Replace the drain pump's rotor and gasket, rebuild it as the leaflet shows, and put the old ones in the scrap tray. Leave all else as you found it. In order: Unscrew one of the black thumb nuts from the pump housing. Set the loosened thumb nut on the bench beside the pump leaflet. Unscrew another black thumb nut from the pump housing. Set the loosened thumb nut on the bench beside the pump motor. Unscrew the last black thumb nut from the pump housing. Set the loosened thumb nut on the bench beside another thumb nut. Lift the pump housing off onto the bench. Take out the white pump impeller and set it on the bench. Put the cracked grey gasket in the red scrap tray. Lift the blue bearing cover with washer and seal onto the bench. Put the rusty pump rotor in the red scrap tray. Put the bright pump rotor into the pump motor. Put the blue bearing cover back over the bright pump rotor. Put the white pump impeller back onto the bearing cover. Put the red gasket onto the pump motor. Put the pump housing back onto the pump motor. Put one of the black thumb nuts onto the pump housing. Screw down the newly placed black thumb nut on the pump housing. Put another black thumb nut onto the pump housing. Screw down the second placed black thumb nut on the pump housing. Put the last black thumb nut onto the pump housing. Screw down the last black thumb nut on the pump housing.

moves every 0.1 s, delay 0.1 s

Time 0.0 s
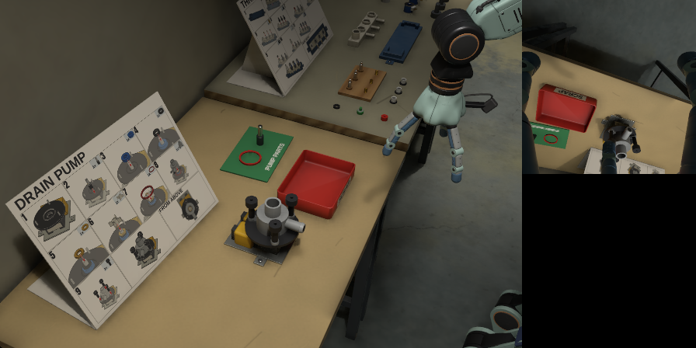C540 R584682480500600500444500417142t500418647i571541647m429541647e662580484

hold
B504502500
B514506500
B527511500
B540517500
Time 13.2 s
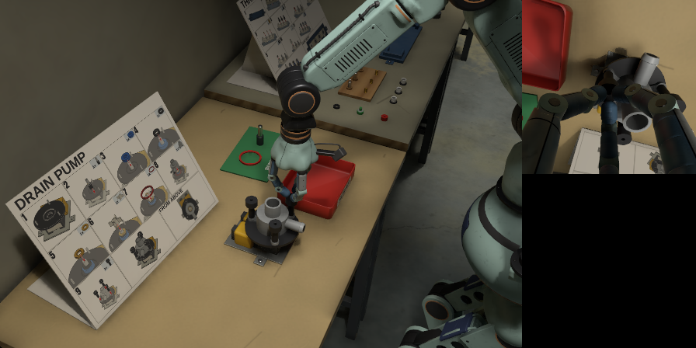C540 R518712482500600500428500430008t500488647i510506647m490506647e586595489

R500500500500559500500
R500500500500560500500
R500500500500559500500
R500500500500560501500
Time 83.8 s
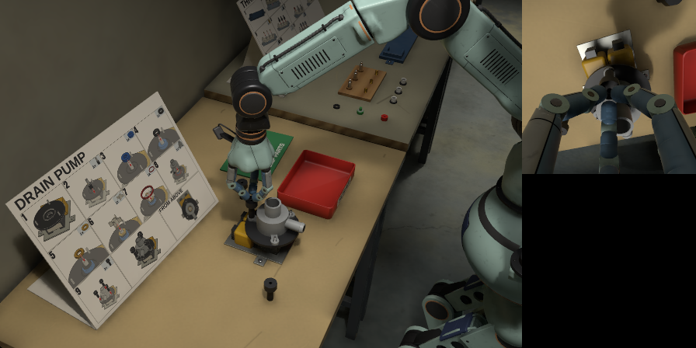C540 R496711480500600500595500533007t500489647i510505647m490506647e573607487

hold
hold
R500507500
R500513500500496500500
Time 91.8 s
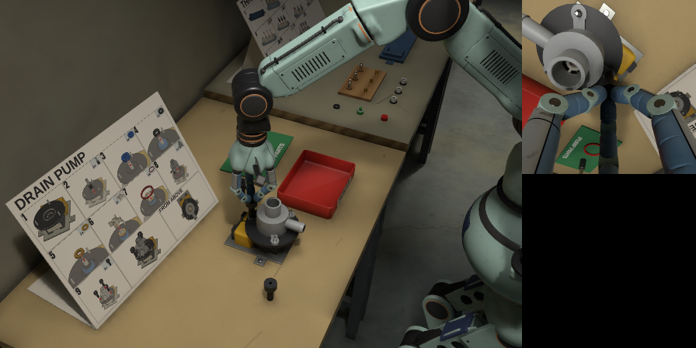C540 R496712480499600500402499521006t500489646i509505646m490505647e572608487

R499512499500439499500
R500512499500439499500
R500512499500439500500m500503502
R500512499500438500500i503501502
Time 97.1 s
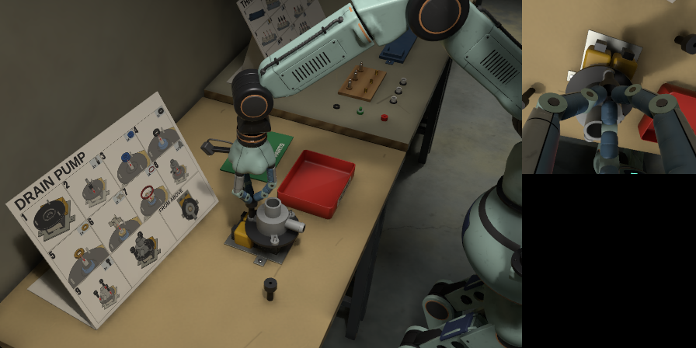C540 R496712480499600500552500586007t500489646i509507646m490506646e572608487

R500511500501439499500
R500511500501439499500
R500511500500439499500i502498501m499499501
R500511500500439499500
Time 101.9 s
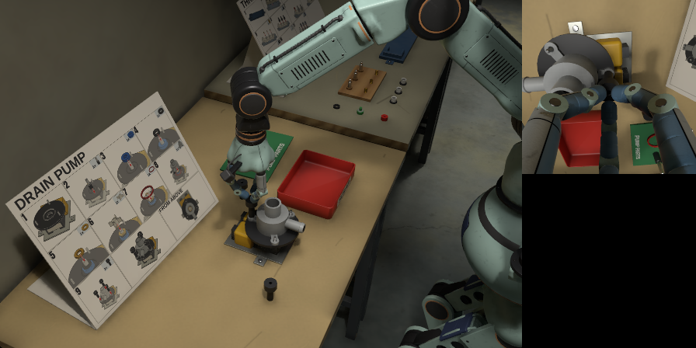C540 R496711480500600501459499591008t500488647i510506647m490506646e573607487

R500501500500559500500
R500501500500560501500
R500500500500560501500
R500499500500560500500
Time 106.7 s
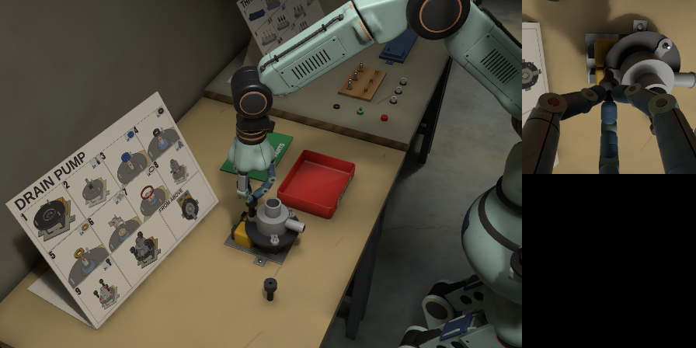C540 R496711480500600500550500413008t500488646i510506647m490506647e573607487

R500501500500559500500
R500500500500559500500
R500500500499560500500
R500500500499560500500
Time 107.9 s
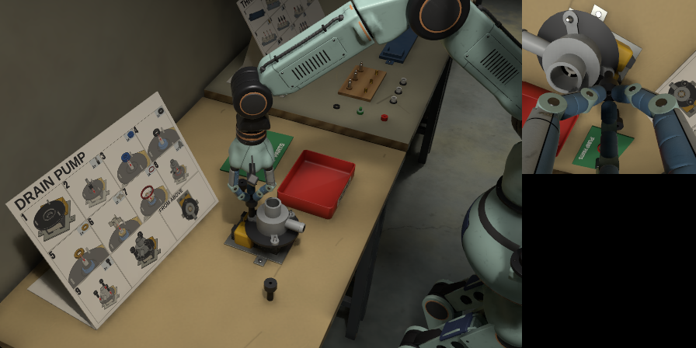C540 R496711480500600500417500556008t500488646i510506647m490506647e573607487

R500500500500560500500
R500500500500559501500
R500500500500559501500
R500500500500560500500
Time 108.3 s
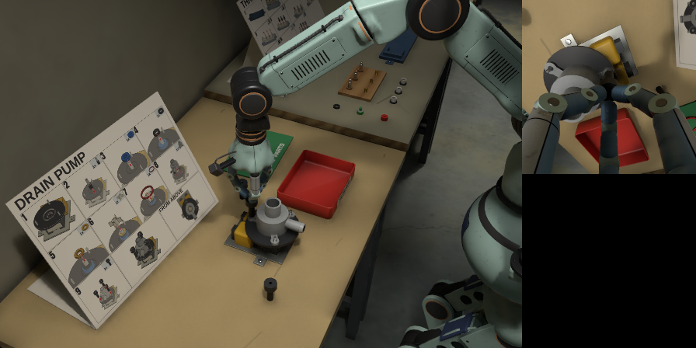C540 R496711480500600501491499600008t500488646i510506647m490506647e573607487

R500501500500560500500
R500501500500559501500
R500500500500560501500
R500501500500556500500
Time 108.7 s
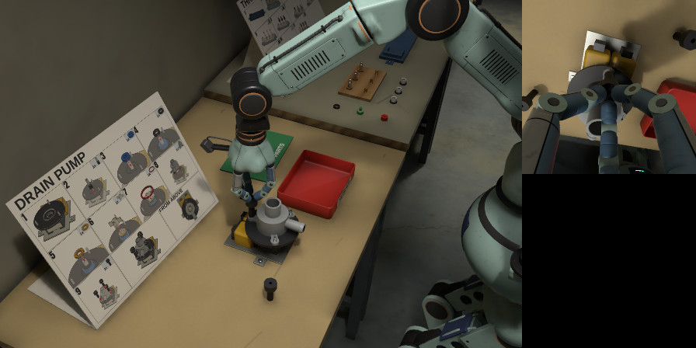C540 R496711480500600500572500569008t500488646i510506647m490506647e573607487

R500507500500535500500
R500512500500508500500
R500512500500477500500
R499511500500452499500
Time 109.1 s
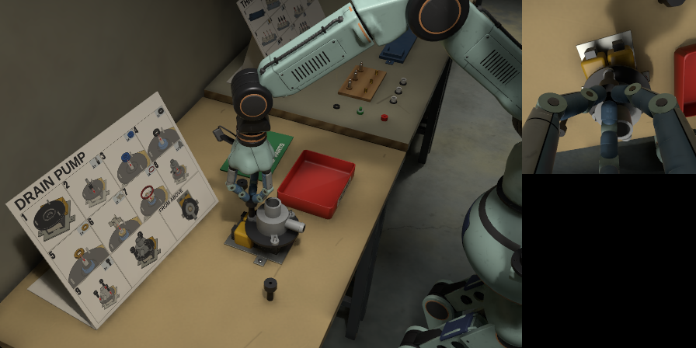C540 R496712480500600500592500539008t500488646i510506646m490506646e572608487

R499511500500442499500t500500501i500500501
R500511500500439499500
R500511500500438500500
R500511500501438500500
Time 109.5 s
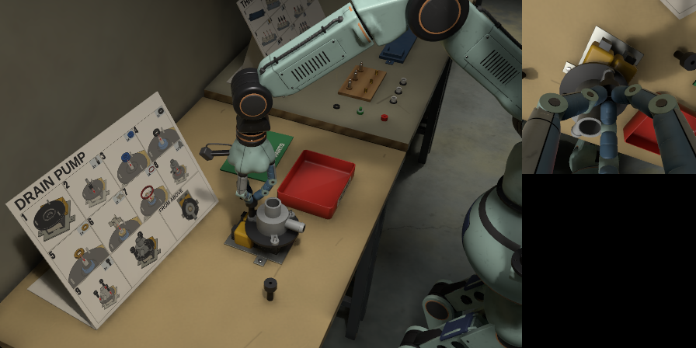C540 R496712480500600500532500595007t500489646i509506646m490506646e572608487

R500511500501439499500
R499511500501439499500
R499511500500439499500
R500511500500439499500i502499501m500501501
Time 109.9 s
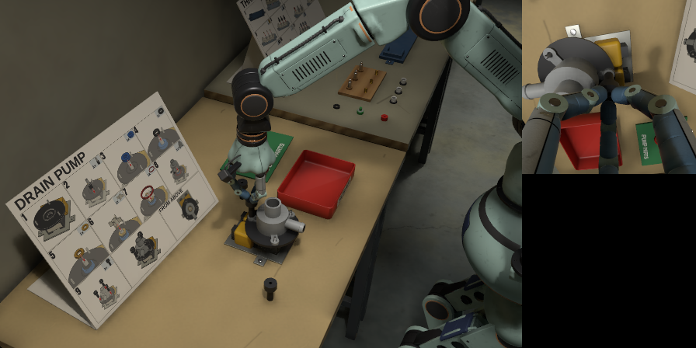C540 R496712480499600500446499584007t500489646i509507646m490505646e572607487

R500511500501438499500
R499511500501439499500t500499501i502498501
R499511500500438499500t500498502
R500511500500439499500i503498502
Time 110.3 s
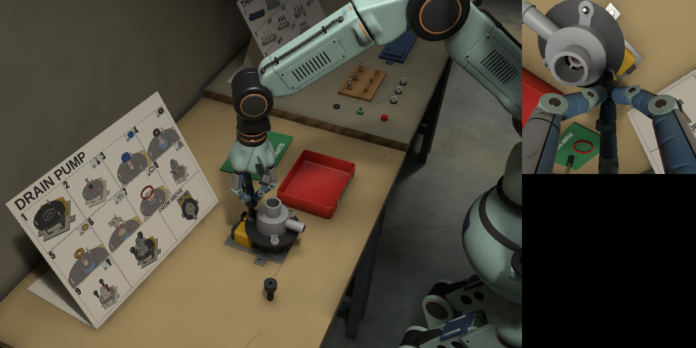C540 R496712480499600500401499510006t500489646i509506646m489505646e572608487

R500511500500439499500m500503502
R500512500501439499500i504498502
R500512500501439500500m501503501
R500512500500439499500i505498501
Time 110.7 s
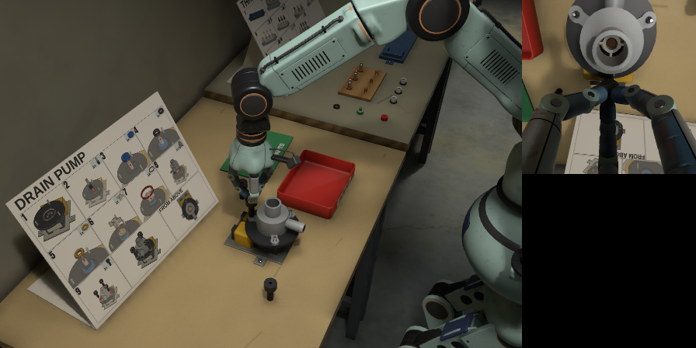C540 R496712480499600500430500429006t500489647i509506647m490504647e572608487

R500512500500439499500t500497501m500504501
R500512500500439499500
R500511500500438499500i505498501m500504501
R500511500501439499500t500496502
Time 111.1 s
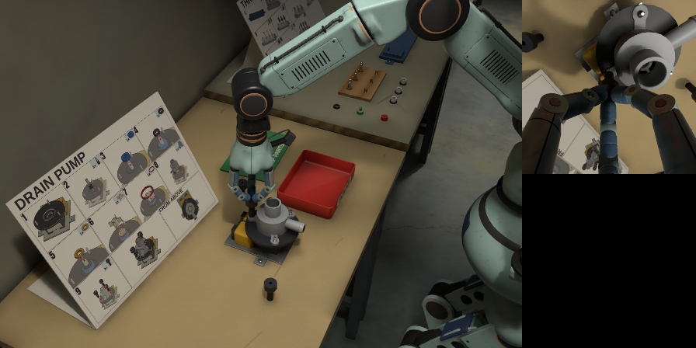C540 R496712480499600500512500401006t500489646i509506646m490504646e572608487

R500511500501439499500i505499502m499505502
R500511500500439499500
R500511500500439499500m499505502
R500510500500442499500
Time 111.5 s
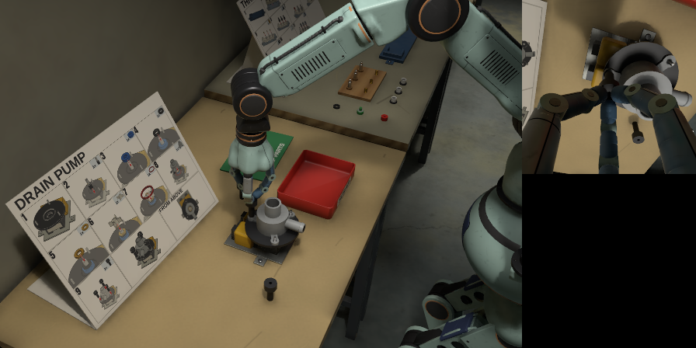C540 R496712480499600500585500447006t500489646i510506646m491505646e572608487

R500503500500464499500m498506502
R500497500500486499500
R500496500t500496502
Rt500501500i500501500m499499500
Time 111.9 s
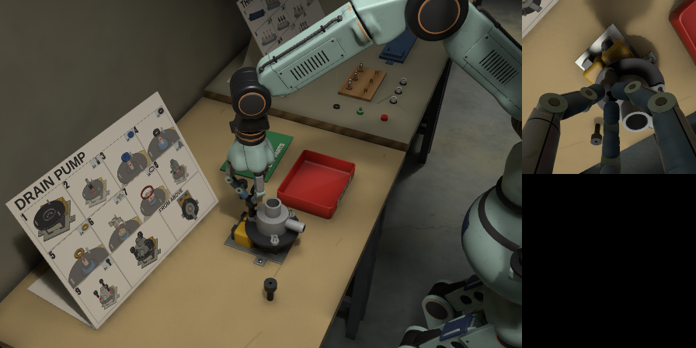C540 R496711480500600500599500488013t500486648i513504648m490510648e573607487

Rt500502499i497501499m500496499
hold
Rt500496499i502503499m496500499
Rt500487499i511507499m488506499
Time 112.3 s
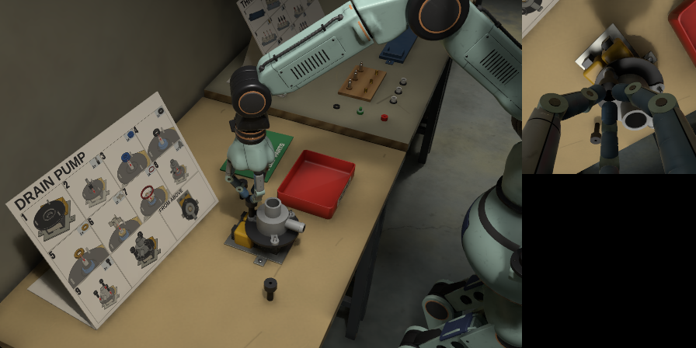C540 R496711480500600500599500488010t500487647i511506647m489507647e573607487

Ri511507500m489506500
hold
hold
hold
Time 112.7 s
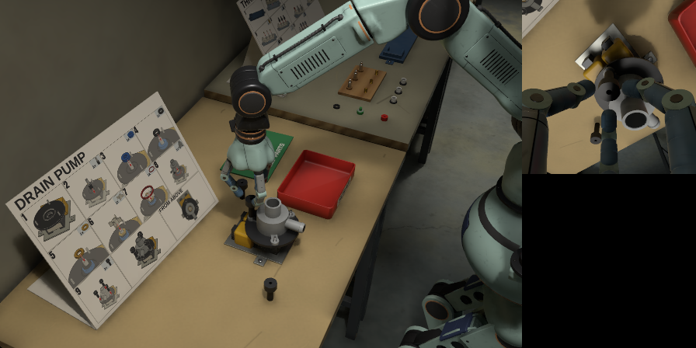C540 R496711480500600500599500488034t500475646i522512647m479512647e573607487

R500501500
R500505500
R500510500
R500512500
R501511500
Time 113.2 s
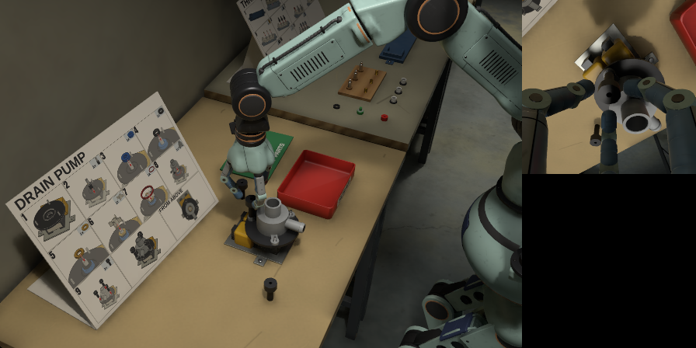C540 R496713480500600500599500488036t500474646i523513647m478513647e572608487

R500507500
R500502500
hold
hold
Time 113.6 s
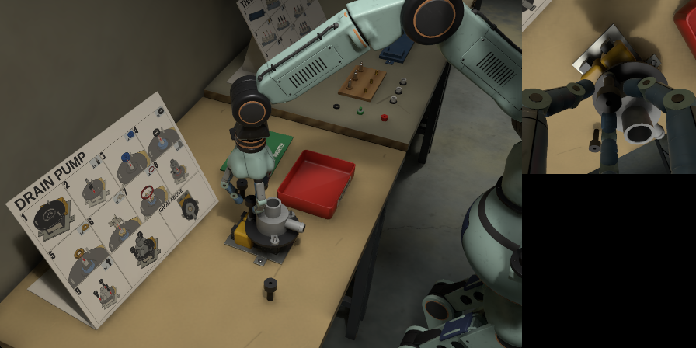C540 R496716480500600500599500488036t500474646i523513647m478513647e571609487

Rt500504500i495497500m505497500
hold
Rt500504500i495497500
Rt500504501i495497500m505497500
Rt500504501i495497500m505497500
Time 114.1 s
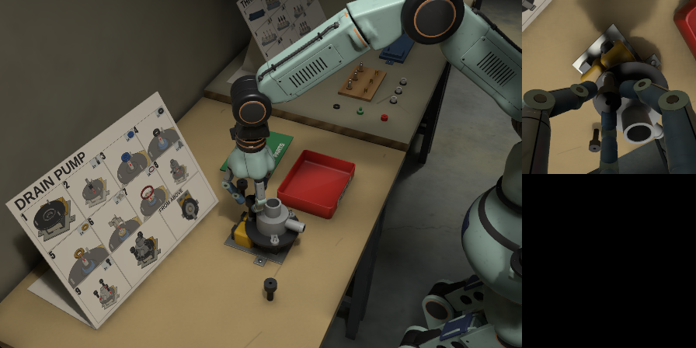C540 R496716480500600500599500488027t500478646i518510647m482510647e571609487

Rt500501500i497499499m502499499
Rt500505497i492496496m508495496
Rt500510494i486492491m514492491
Rt500513493i483490490m517490490
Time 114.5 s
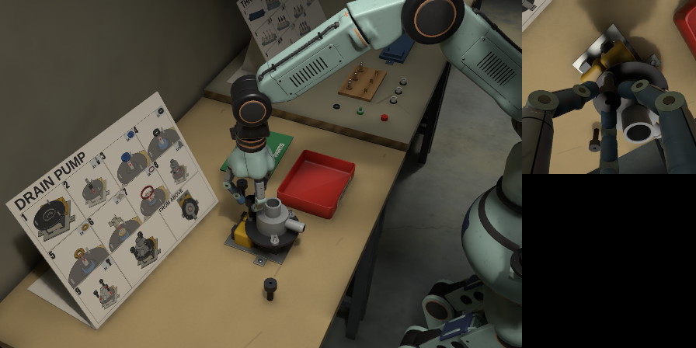C540 R496716480500600500599500488023t500479647i516509647m483509647e571609487

Rm516491491
R500499500
R500492500i485491492
R500483499t500512495
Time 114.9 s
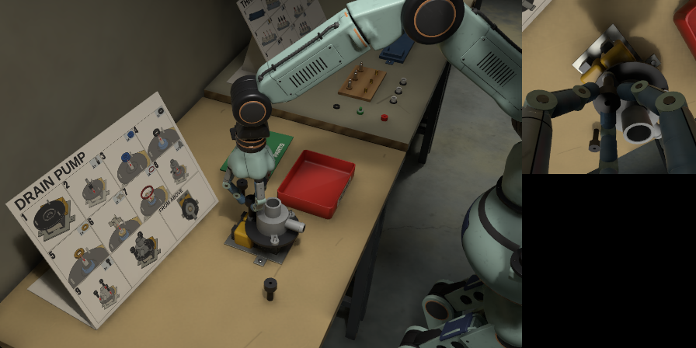C540 R496716480500600500599500488021t500480646i515509646m484508646e571609487

R499475496500502501500
R499472491500504500500
R497476483500507500500
R495484475500509500500
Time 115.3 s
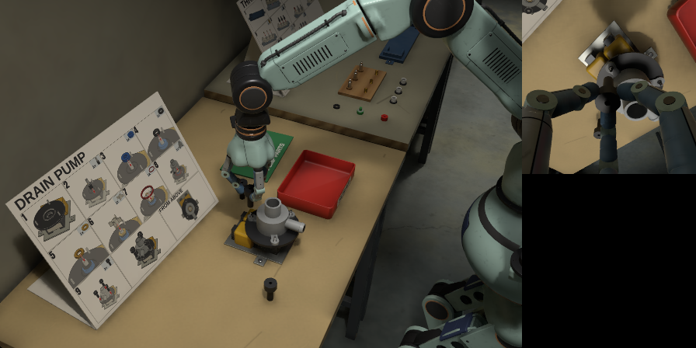C540 R496706478500600500599500485021t500480646i515509646m484508646e574605486

R494492465500511500500i485490492m516493492
R493500457500512500500
R492508455500512500500
R493513459500511500500
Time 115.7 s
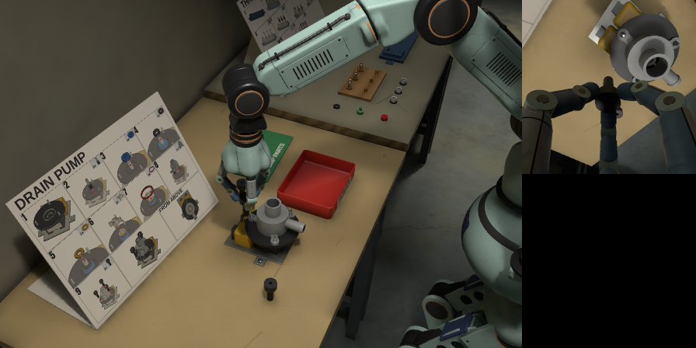C540 R493702464500600500595500470022t500480646i516509646m484509646e573607480

R494519464499511500500
R495524470499511500500
R496531476499512500500
R496535481500511500500
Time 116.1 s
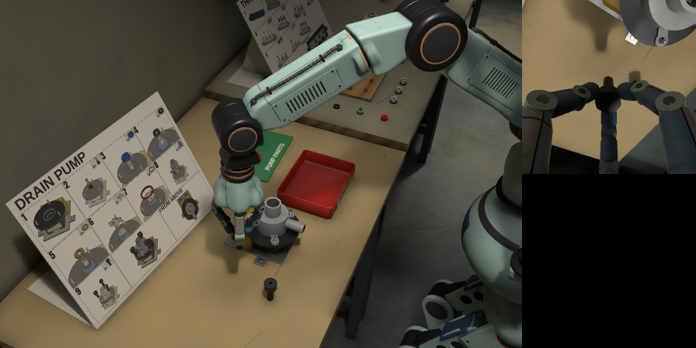C540 R491709448500600500589500454022t500480646i516509646m484509646e568615471

R497538488500509501500
R499537493499508501500
R500529497i485489491
R500519499500502500500
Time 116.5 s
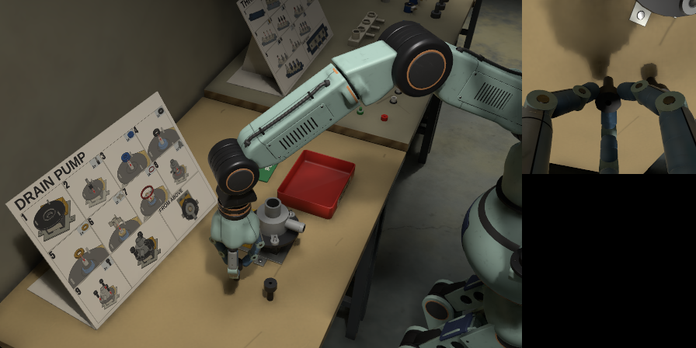C540 R490727442500600500580500441022t500480646i516509646m484509646e562625467

R500513500
R500510500
R500506500
hold
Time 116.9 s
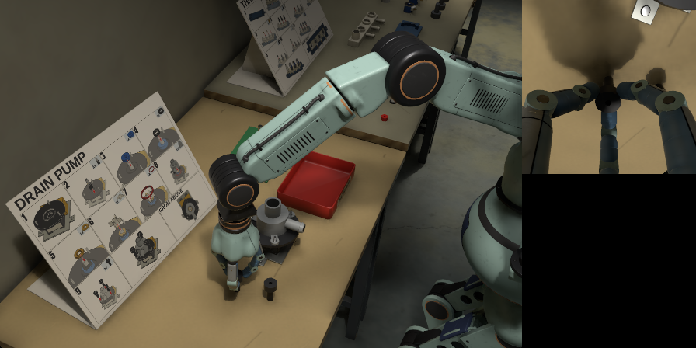C540 R490732442500600500580500440022t500480646i516508646m485509646e561627466

hold
R500500500
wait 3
R500501500500501500500t500507497i491494495m509495495
R500502500500503500500t500501499i498499499m502499499
R500502500500503500500t500498500i501501500m499501500
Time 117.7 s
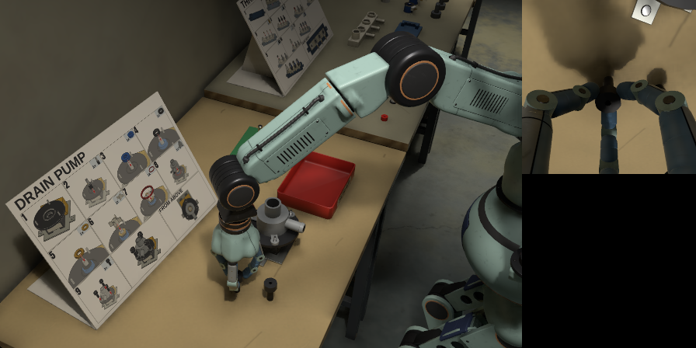C540 R490732442500600500579500439022t500480646i516508646m484509646e561627466

R500501500500503500500t500496500i503502500m497502500
R500501501500504500500t500492500i508505500m492505500
R500499501500503500500t500485500i514509500m486508500
R500491500500502500500t500490500i511507500m489506500
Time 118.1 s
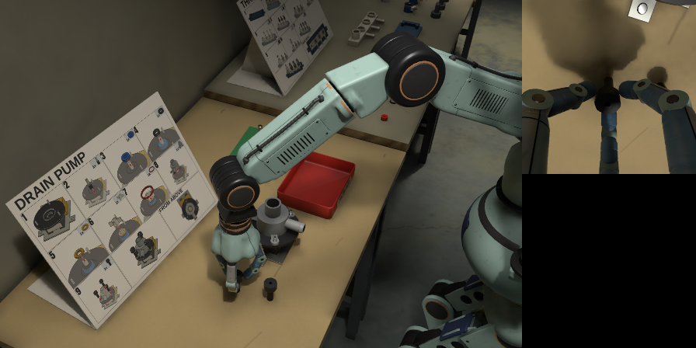C540 R490733442500600500576500435030t500476646i520511646m481511646e561627467

R500483500i506504500
R501474501500505500500m498501500
R502468503500511500500
R504465507500524500500
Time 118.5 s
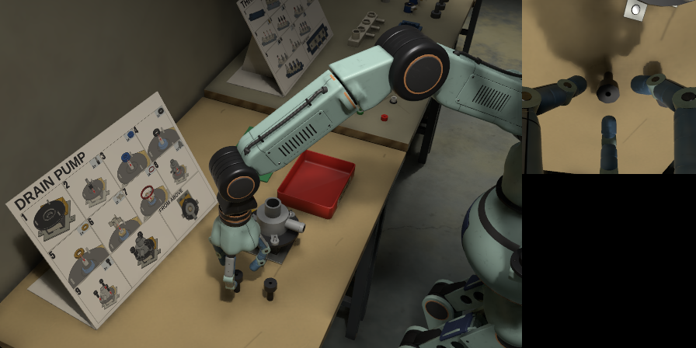C540 R490726442500600500573500432053t500466646i530517646m471517646e563624467

R507466512500537500500
R510470519500545500500
R514475526500547500500
R517480533499549500500
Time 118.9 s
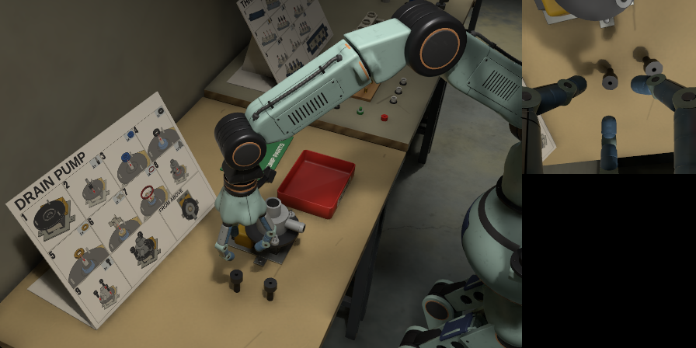C540 R493712447499600500532500405053t500466646i530517646m471517646e569614471

R520486537499548499500
R523492542500548499500
R523497543500547499500
R519504535500543499500
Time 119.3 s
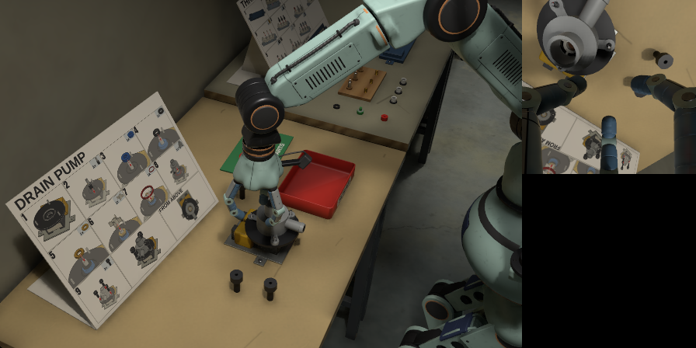C540 R501705463499600500461499408053t500466646i530517646m471517646e577603480

R514510525500536499500
R507515513501522500500
R502517505501510500500
R500517501
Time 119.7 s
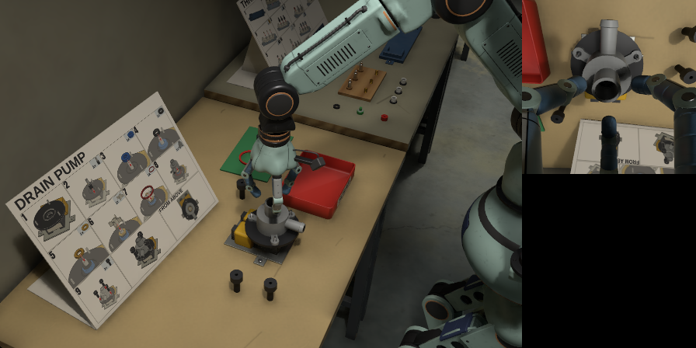C540 R507709475499600500420499440053t500466646i530517646m471517646e581599486

R500514500
R500508500
hold
hold
